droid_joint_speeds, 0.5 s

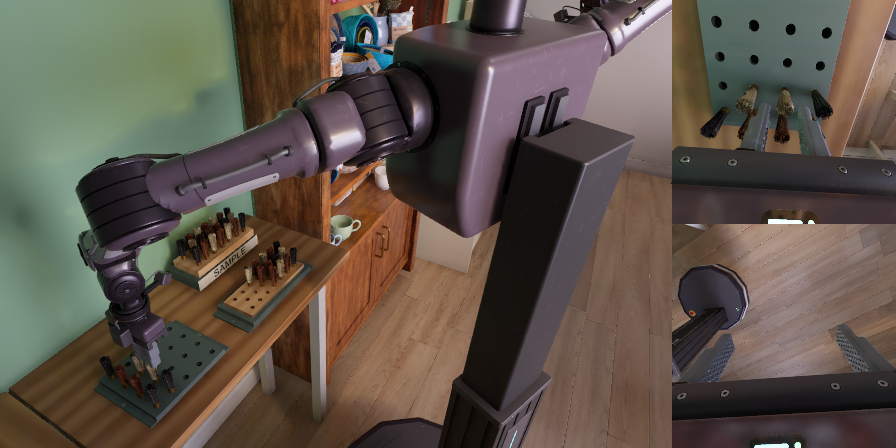R joints 38 141 -50 108 -77 36 76, 192 -588 491, 0 0 -100, 0 -100 0, 110. L joints 51 77 -91 79 -50 -1 24, 357 527 95, 0 0 -100, -92 -39 0, 29. Torso joints 936. Base. Camera -357 597 839, 65 -51 -56, -61 -79 1

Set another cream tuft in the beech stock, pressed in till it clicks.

[0.00, 0.00, 0.00, 0.00, 0.00, 0.00, 0.00, 0.00, -0.06, -0.08, -0.02, -0.10, 0.08, 0.02, -0.01, 0.74, 0.000, 0.000, 0.000, 0.000]
